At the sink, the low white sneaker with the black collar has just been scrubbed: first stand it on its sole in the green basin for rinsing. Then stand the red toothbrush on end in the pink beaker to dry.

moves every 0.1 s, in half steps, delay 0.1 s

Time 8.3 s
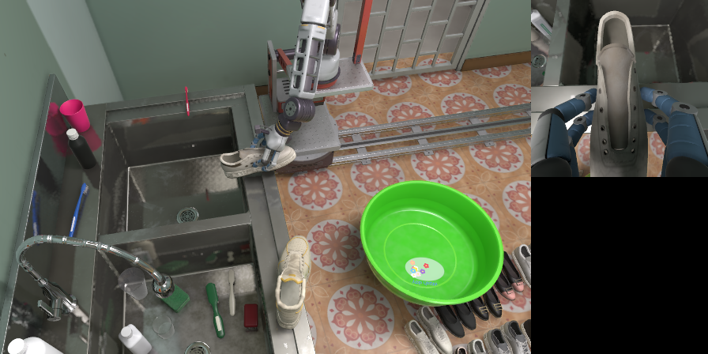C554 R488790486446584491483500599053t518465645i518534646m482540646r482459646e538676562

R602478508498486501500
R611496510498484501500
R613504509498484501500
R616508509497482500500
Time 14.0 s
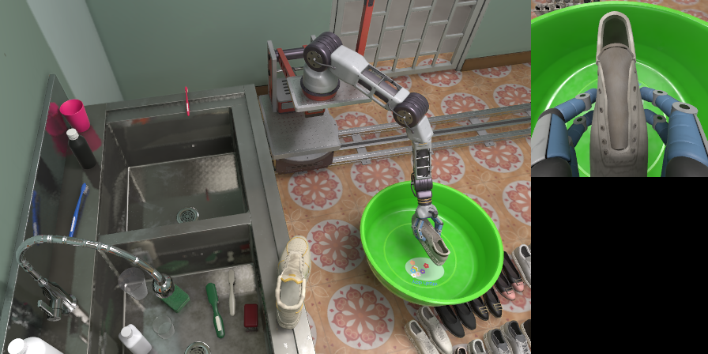C554 R675932483518573434403500474053t518465645i518534646m482540646r482459646e634800549

R500538500e506536495
R500538500e506536495
R500536503e507534496
R500530503e507528496
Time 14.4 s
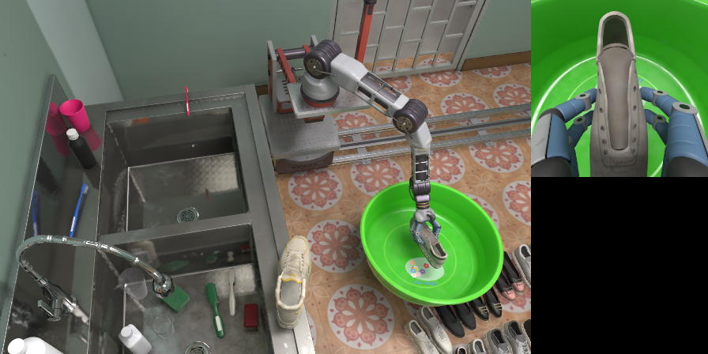C554 R675941483518573434403500474053t518465645i518534646m482540646r482459646e635809547

R500514503e506514498
R500504500
hold
hold
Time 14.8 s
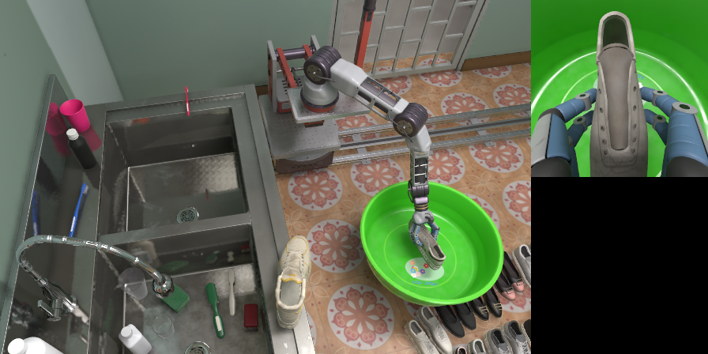C554 R675944484518573434403500474053t518465645i518534646m482540646r482459646e636810547

hold
R500512500
R500524500
R498544501
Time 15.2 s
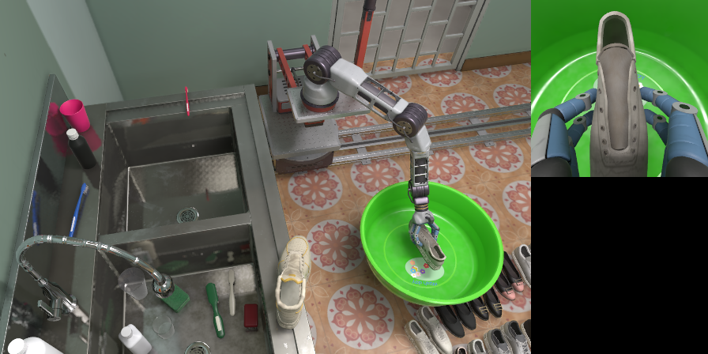C554 R675945484517573434403500474053t518465645i518534646m482540646r482459646e636811547

R500554500497500500500
R498568501
R500570500
R500566500
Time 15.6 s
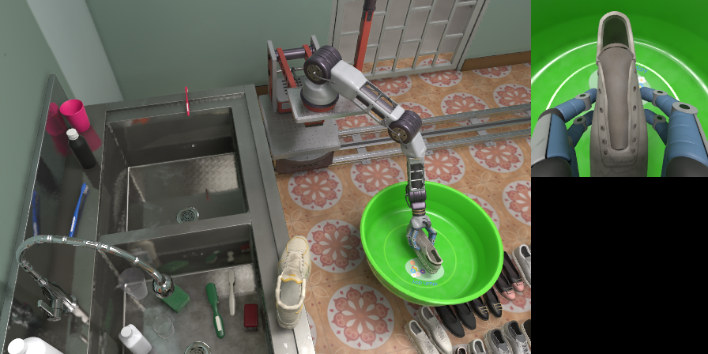C554 R675956484517572433403499474053t518465645i518534646m482540646r482459646e634823549

R500556500
R500540500
R500528500
R500520500
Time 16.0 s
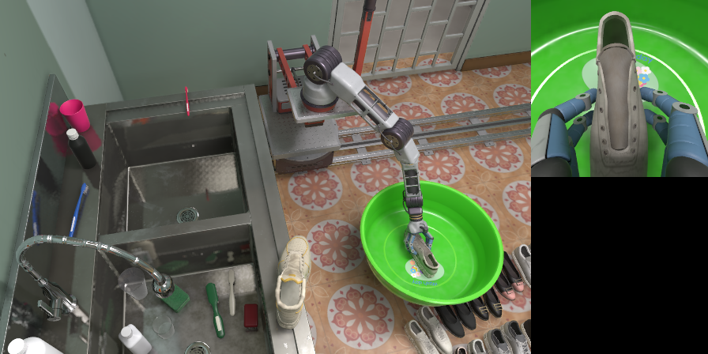C554 R675967483517572433403499474053t518465645i518534646m482540646r482459646e630837552

R500518500
R501512502
hold
hold
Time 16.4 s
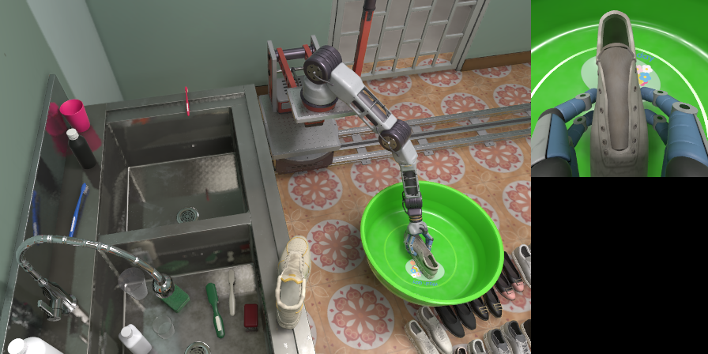C554 R675968483518572432403500474053t519466645i518535646m482541646r482460646e628840553

R497512503t500526493i500459485m500456485r500543486
Rt500521497i500464491m500465493r500535493
Rt500501505i500489503m500486503r500513503
Rt500475505i500521506m500514505r500484505
Rt500463500i500532501m500525501r500473501
Ri500531498m500530497r500475498
Rt500484496i500522495r500481496
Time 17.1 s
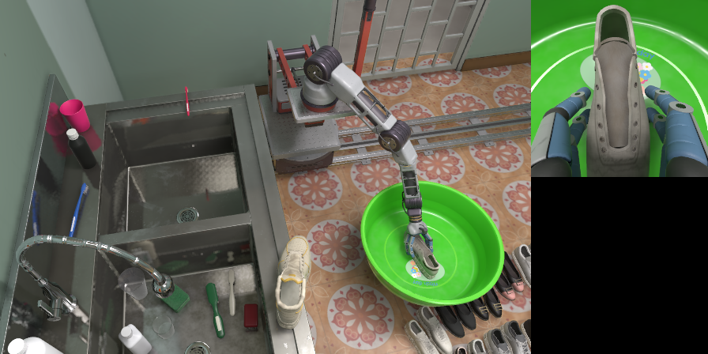C554 R675970484517572433403499474094t519442651i518552652m482553651r482445651e628842554

Rr500490497
Rt500497499
hold
R500496500t500507500i500498500m500498500r500502500
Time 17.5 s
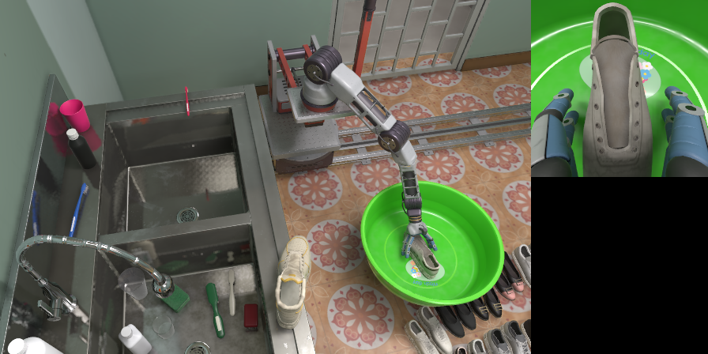C554 R675970484518572433403500474126t519426647i518573647m482574647r482427647e628842554

R500484503t500512500i500494500m500494500r500506500
R500464506t500512500i500491500m500491500r500509500
R498438510t500509499i500490499m500490499r500510499
R498416513t500506499i500490499m500490499r500510499
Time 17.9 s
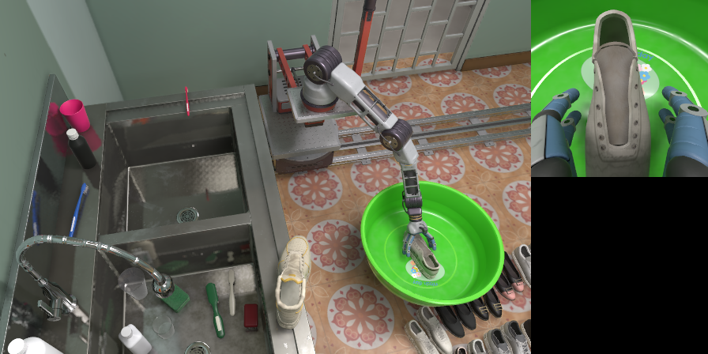C554 R675967484518572433403500474114t519437647i518567647m482567647r482433647e630837552

R496398517t500504500i500490500m500490500r500510500
R494390518t500504500i500490500m500490500r500510500
R490384516501502502500t500505500i500490500m500490500r500511500
R485384516t500506500i500489499m500489499r500511499
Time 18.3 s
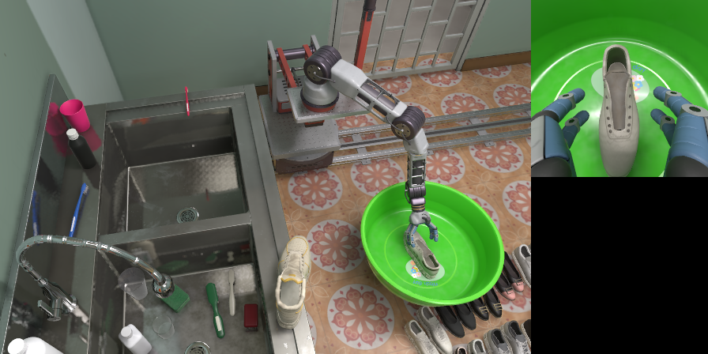C554 R674948487518572433403500474094t519444647i518554647m482554647r482446646e637814549

R479384515501504502500t500507500i500489495m500489495r500511495
R473386515503506500500t500508500i500489490m500489490r500511490
R469386513503508500500t500508497i500489487m500489487r500510487
R462388511503508500500t500508493i500490489m500490489r500510489
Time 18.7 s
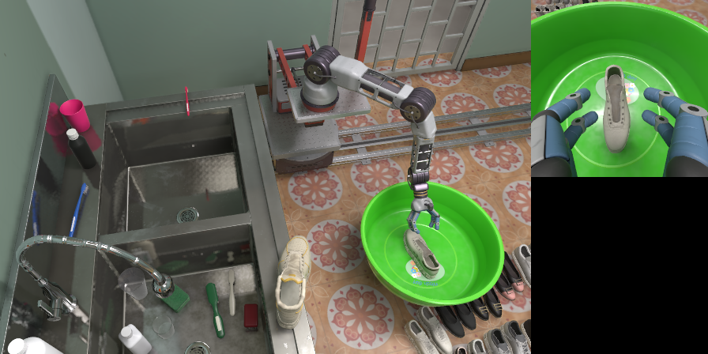C554 R670925491517573433403500476071t519453647i518539641m482539642r482461641e639789548

R455392509501508502500t500508490i500490494m500491493r500510494
R448394507501510502500t500509488i500490498m500490497r500510498
R446398507503512500500t500509491i500494499m500494499r500506499
R441400506503514500500t500509495i500494500m500495500r500505500
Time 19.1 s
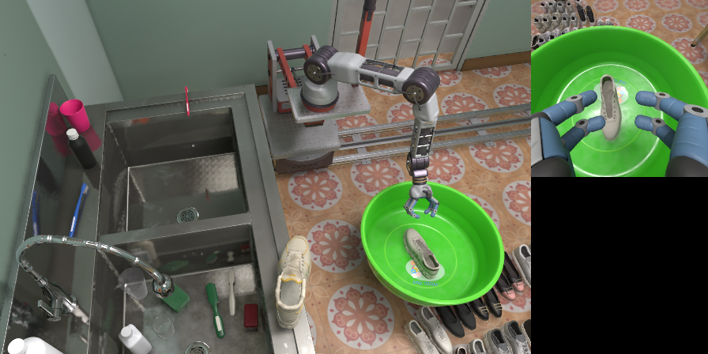C554 R662903493513574434402500481046t519465636i518527631m482527631r482474631e635765549

R437402504504514502500t500507498m500497500
R436402505504514502500t500506500i500498500
R436402505503512500500t500505500
R436402505503512500500i500498499m500498499r500502499
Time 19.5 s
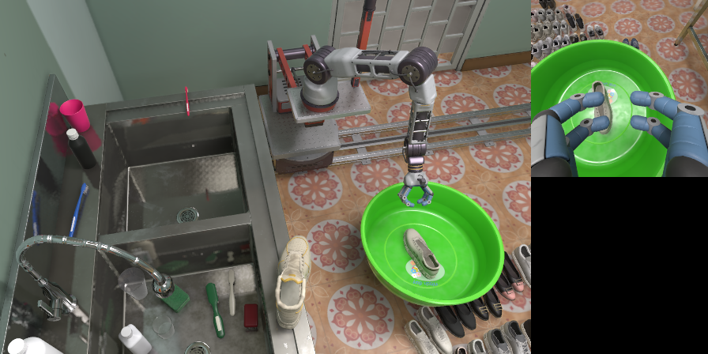C554 R649883494507575435400501490031t519475631i518521631m482522630r482478631e626745551

R434402504504514502500t500500499i500500499m500500501r500501500
R436402505506514500500t500499500i500499500m500500501
R436402505504514499500t500502500i500501500
R436402505503514500500
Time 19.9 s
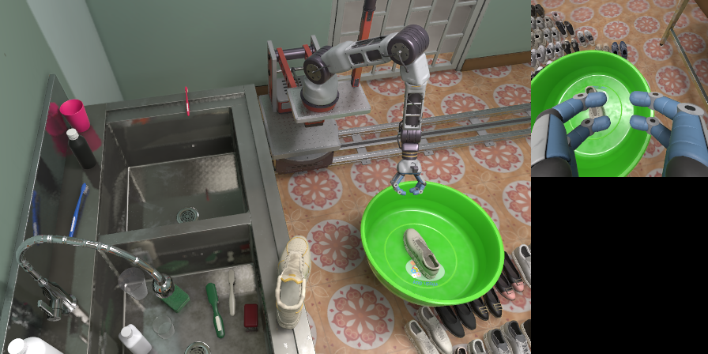C554 R634861495501577437400501500028t519477630i518520630m482521631r482479631e609721557

R436404505504514502500t500502500
R436404505504512502500m500500499
R436402505504512502500
R436402505503514500500
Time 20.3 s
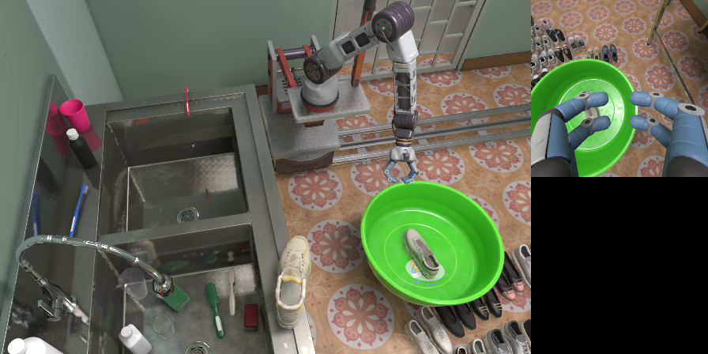C554 R623844496496579438400501508026t519479631i518521630m482521631r482479631e598709564

R436404505503514500500
R436404505504514502500
R436404505504512502500
R437406504506512500500
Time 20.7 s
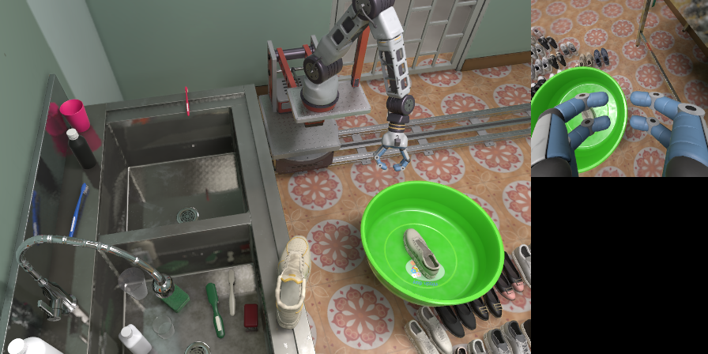C554 R608821498490580441402501518026t519479631i518521630m482521630r482479631e577694580

R443414504504512499500
R453426504503510500500
R464446504501508502500
R477466501
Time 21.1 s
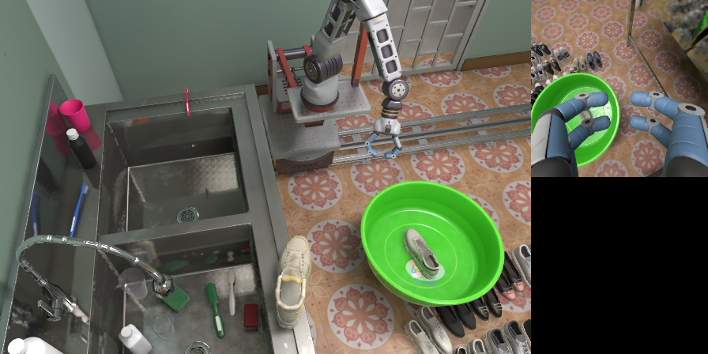C554 R598806498487581443403501524026t519479631i518521630m482521630r482479631e568690590

R489484499501502502500
hold
hold
hold
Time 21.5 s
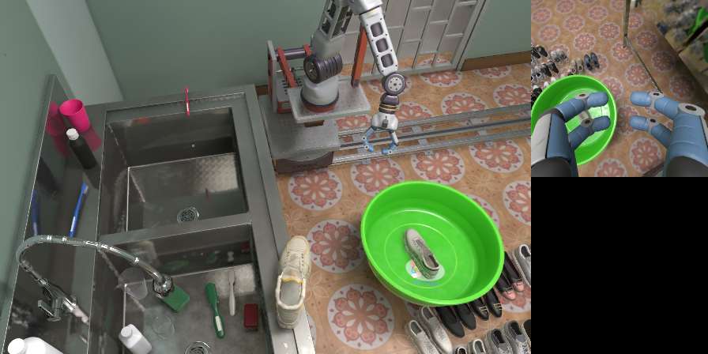C554 R595802499485582444403500526026t519479631i518521630m482521630r482479631e565689593

B500498500
B500488500
B500472500
B500457500
R498500501 B500451500
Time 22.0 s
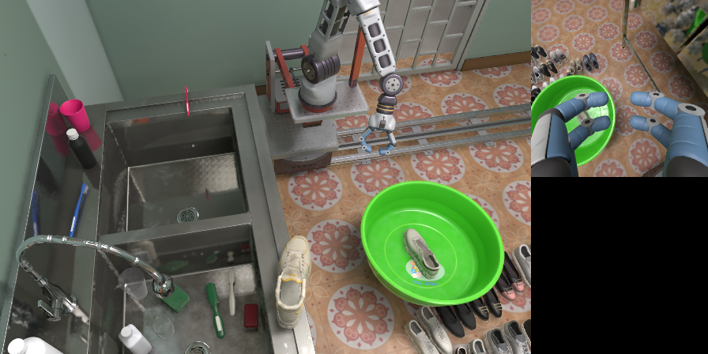C554 R591802498485582444403500526026t519479631i518521630m482521630r482479631e561689592

B500457500
B500472500
hold
hold
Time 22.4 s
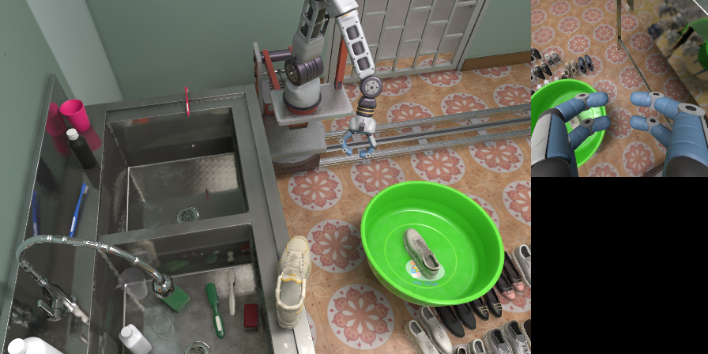C554 R573802495485582444403500526026t519479631i518521630m482521630r482479631e543689590

hold
hold
hold
hold
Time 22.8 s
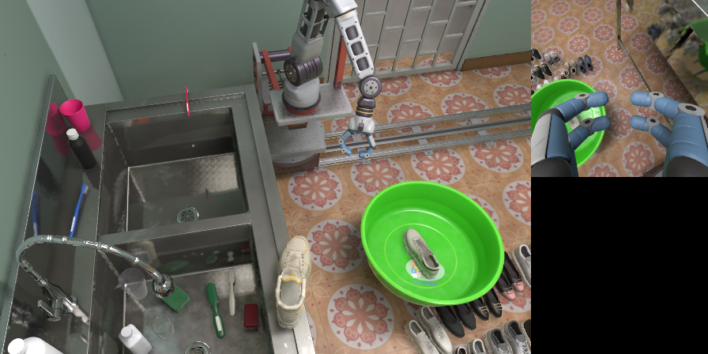C554 R574802495485582444403500526026t519479631i518521630m482521630r482479631e544689590

hold
R500500497
R500502494500498500500
R501502492497496500500
R501502489496492501500
R503504485496492501500
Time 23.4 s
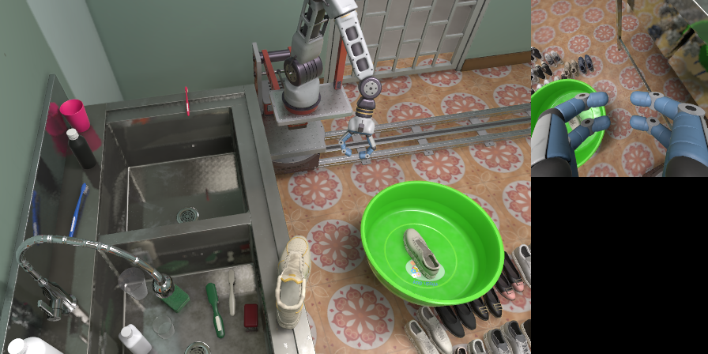C554 R574802494486581443403501524026t519479631i518521630m482521630r482479631e544689589

R503506482497490500500
R505508478496488498500
R505510478494484500500
R506514476494482500500
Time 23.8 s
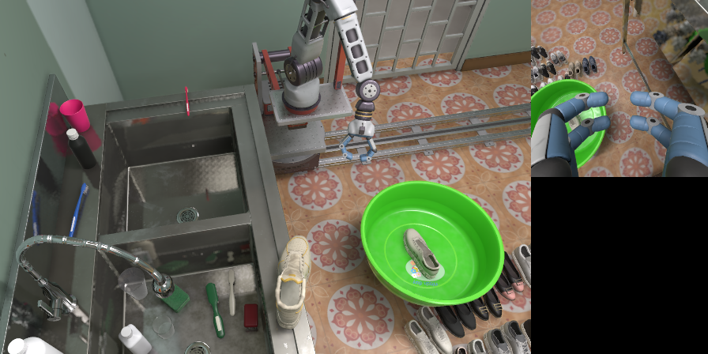C554 R575803490490580441402501518026t519479631i518521630m482521630r482479631e545689587

R507514478497480500500
R509518479497478500500
R508520482499476498500
R504526483502474499500
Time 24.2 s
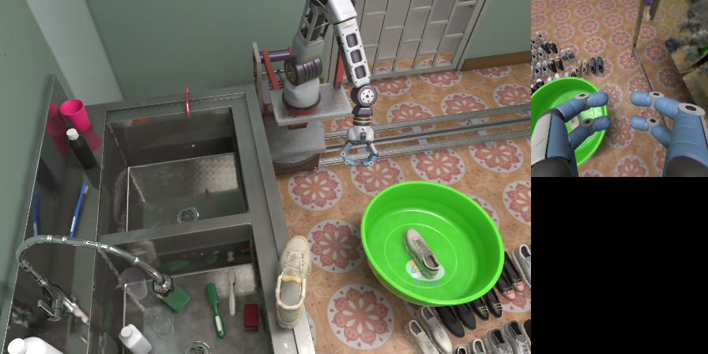C554 R577806486498578438400501504026t519479631i518521630m482521630r482479631e545690583

R491528484504474499500
R473526484506478498500
R450518482506486495500
R432508479505494493500
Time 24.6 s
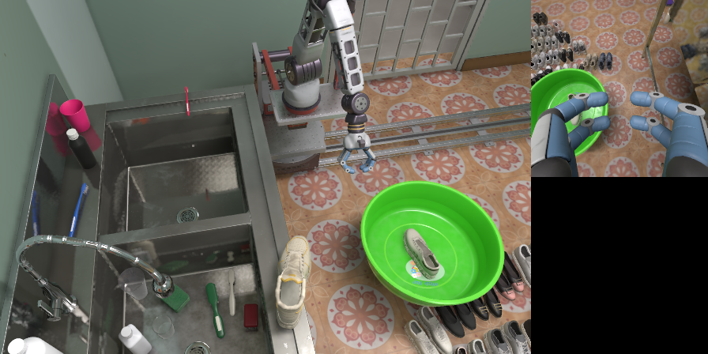C554 R575811483509579440401502487026t519479631i518521630m482521630r482479631e544692579

R421500481505498493500
R415498484505502493500
R410498488505502493500
R406498491505504493500
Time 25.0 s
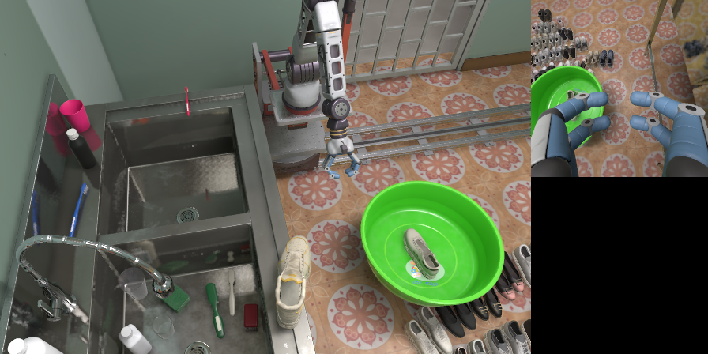C554 R560812479514581443401507485026t519479631i518521630m482521630r482479631e538691577

R402496500505502493500
R400498507505502493500
R398498514505504493500
R398500519506504492500
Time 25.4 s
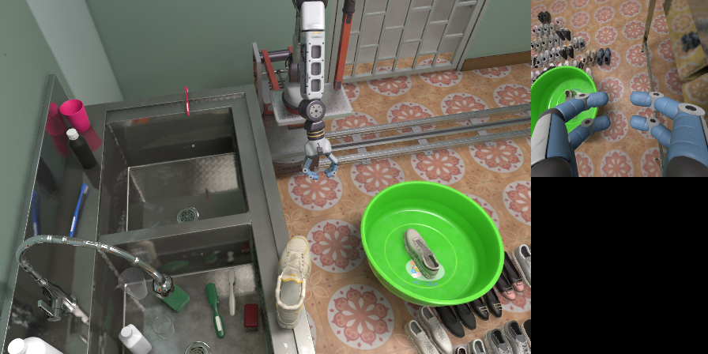C554 R541812479518582446402512486026t519479631i518521630m482521630r482479631e531691577

R397498528506504492500
R398498535506504492500
R400496544506504492500
R404498551508504491500
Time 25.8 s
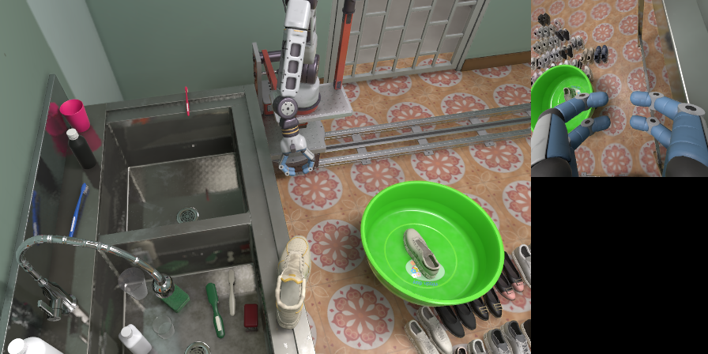C554 R520811484521583448402518490026t519479631i518521630m482521630r482479631e524691579

R406496557508504491500
R405498558506504492500m500505502
R396498557505500496500m500514507
R391496554503498500500m500513506
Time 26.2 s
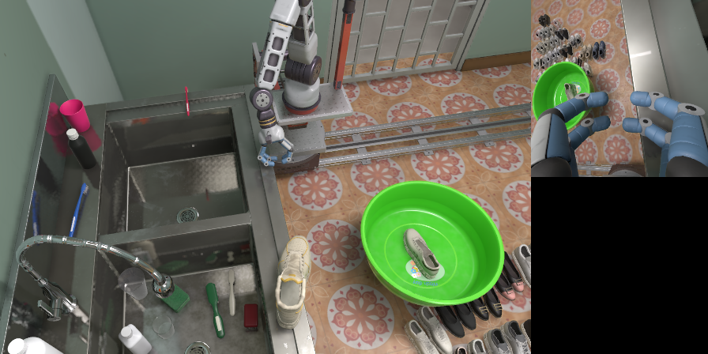C554 R499809496525584452403525493026t519479631i518521630m482513627r482479631e517690585

R380490551502496506500m500512505
R369484550502492511500m500509504
R364480556503490516500m500501500
R366480565504492517500m500496498
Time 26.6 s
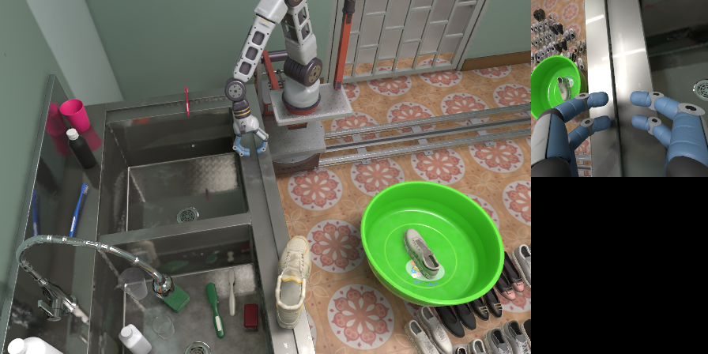C554 R478808506523586454403521491026t519479631i518521630m482525633r482479631e512691586

R371482574506494516500
R376482583507494515500m500497499
R381482592510494515500
R391482597510494515500
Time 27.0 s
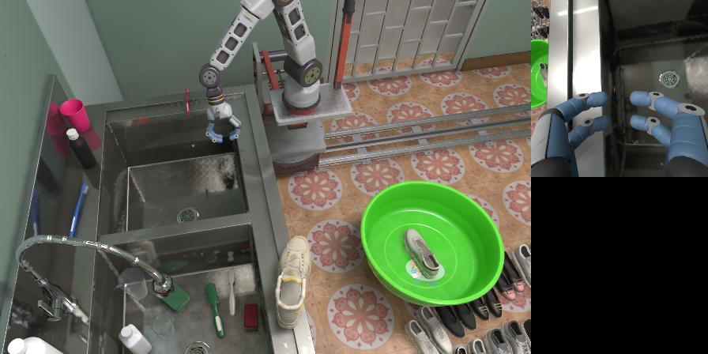C554 R452804521517589458402512486026t519479631i518521630m482522631r482479631e505692590

R400482602512494514500
R408484605513496512500
R417484606515498511500
R427484605513498510500
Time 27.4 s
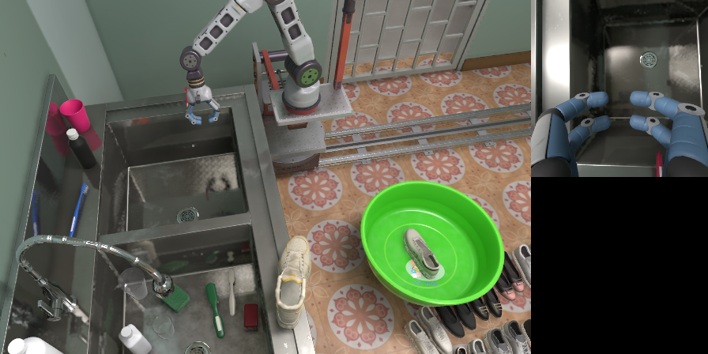C554 R431800542510593465402504483026t519479631i518521630m482521631r482479631e499693594

R436484603514498507500
R444484601514498507500
R450486596514500507500
R459486591512500505500
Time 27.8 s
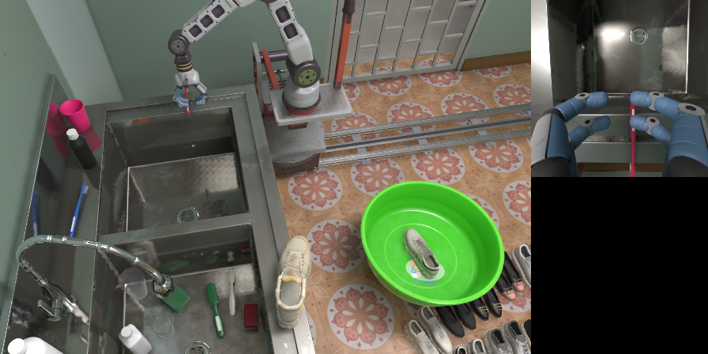C554 R418797563506596473402501482026t519479631i518521630m482521631r482479631e496693599

R465488582511500504500
R473488576510500502500
R479490568510500502500
R481492558508500501500
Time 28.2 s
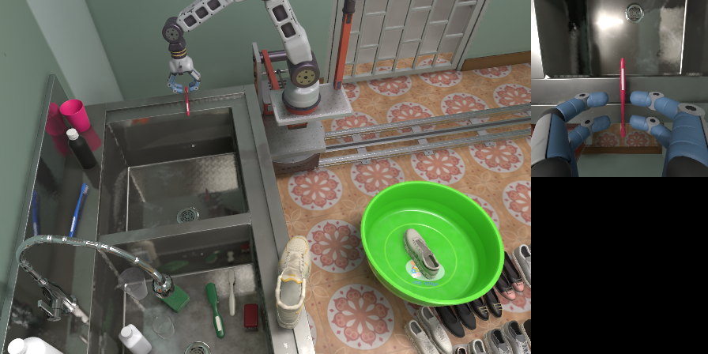C554 R411795581503598480402500482026t519479631i518521630m482521631r482479631e494694603

R485492547508500501500
R490494538
R494496526
R496498517503500500500
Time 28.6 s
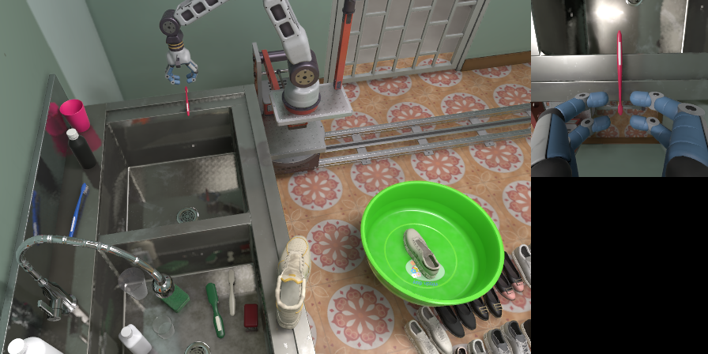C554 R408793591503599485402500482026t519479631i518521630m482521631r482479631e493694605

hold
hold
hold
hold
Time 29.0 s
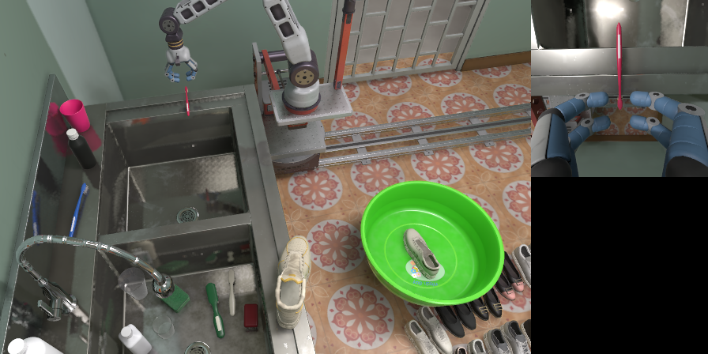C554 R407793593503599487402500482026t519479631i518521630m482521631r482479631e492694606

R501514502
R500530503
R498552504500502500500
R498564504
R500568506
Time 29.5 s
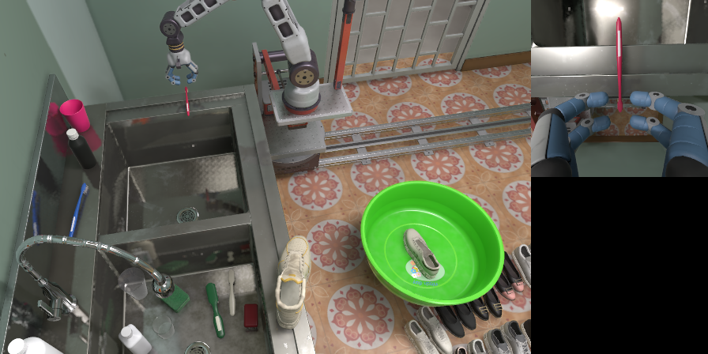C554 R407798594503599487402500483026t519479631i518521630m482521631r482479631e490695606

R498560504
R500546503
R500530500
R500522500
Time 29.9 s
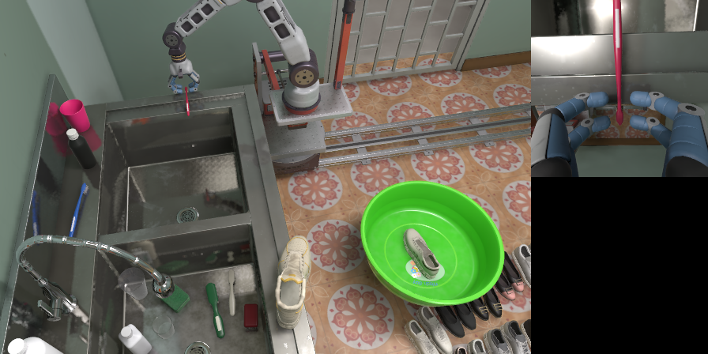C554 R407810594503599486401500483026t519479631i518521630m482521631r482479631e485698606

R500518500
R500512500
hold
Ri500500501
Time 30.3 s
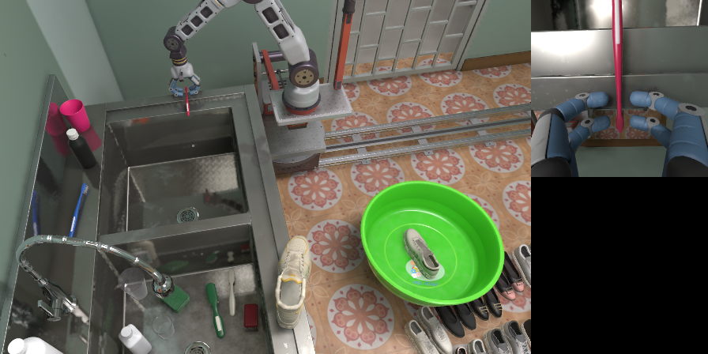C554 R407814594502599486401500483026t519479630i518521630m482521631r482479631e483698606

hold
Rt500499501
R500504500i500500502
R500506500
R500508500
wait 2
R503504500t500503501i500497501m500496500r500504500
R503500500t500504501i500496501m500495500r500505500
Rt500504501i500496501m500495500r500505500
R500500500t500503501i500496501m500495500r500505500
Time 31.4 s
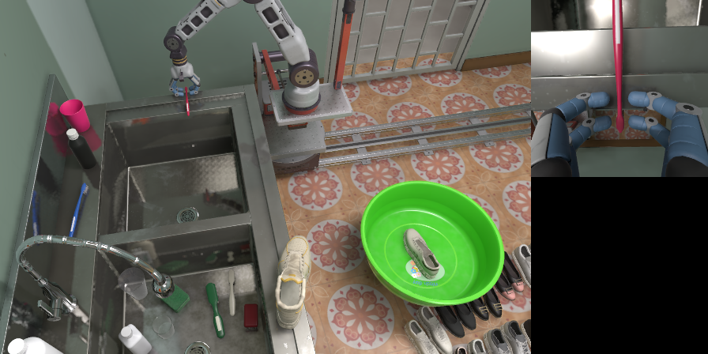C554 R407813594502599486401500483021t519481630i518518630m482519631r482482631e483698606

Rt500503500i500495500m500495500r500505500
Rt500503500i500495500m500495500r500505500
Rt500503500i500495500m500495500r500505500
Rt500503500i500495500m500500499r500500499
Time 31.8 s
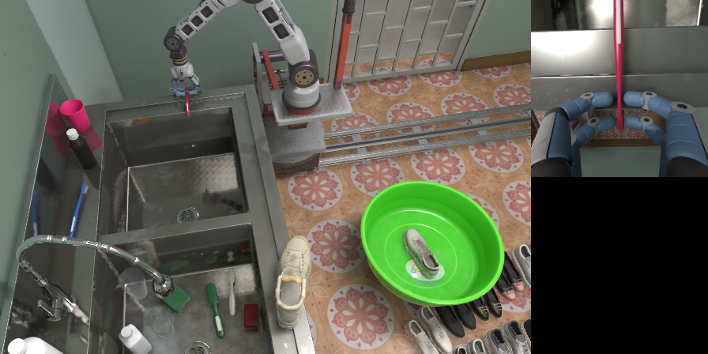C554 R407813594502599486401500483011t519486630i518513630m482513631r482488631e483698606

Rt500504500i500495500m500500499r500500499
Rt500504500i500495500
Rt500499500i500499500
Rt500501499i500497498m500495498r500505498
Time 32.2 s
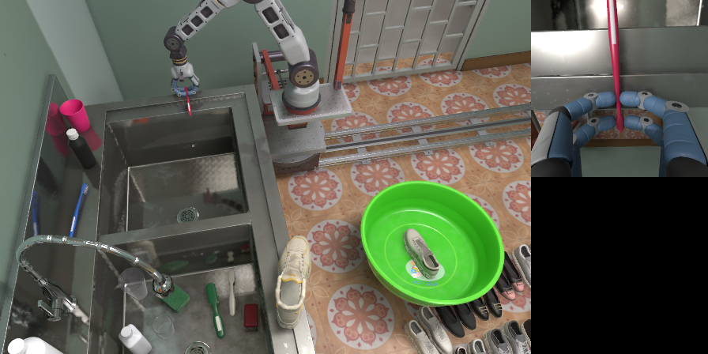C554 R407813594502599486401500483003t519489631i518508631m482513631r482487631e483698606

Rt500504497i500493495m500491495r500509495
Rt500506496i500491494m500489494r500511494
Rm500491495
R500492500
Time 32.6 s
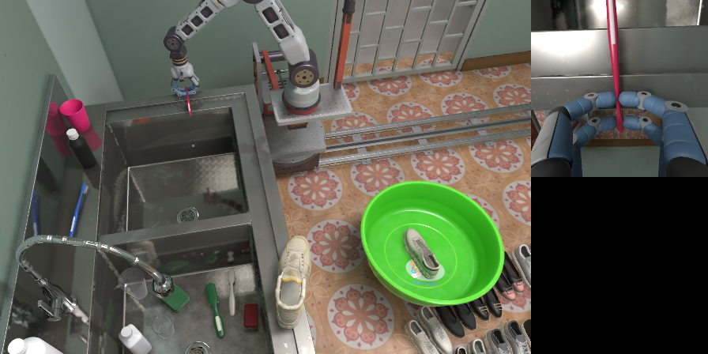C554 R407813594502599486401500483002t519490630i518507630m482512630r482489630e483698606

R499478498501500502500
R499458498504496505500
R500440500505494506500
R499426498507492508500
